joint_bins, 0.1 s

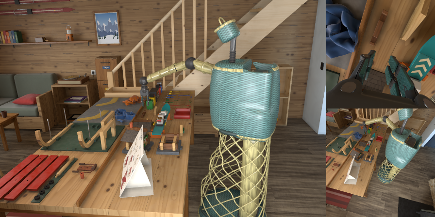R joints 100 29 57 64 111 70 -88, 950 -263 154, -1 0 -100, -90 -44 1, 38. Torso joints 711. Base. Camera -394 1870 951, 45 -83 -32, -89 -46 -4

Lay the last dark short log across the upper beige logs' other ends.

122 124 129 111 131 130 124 87 128 128 128 128
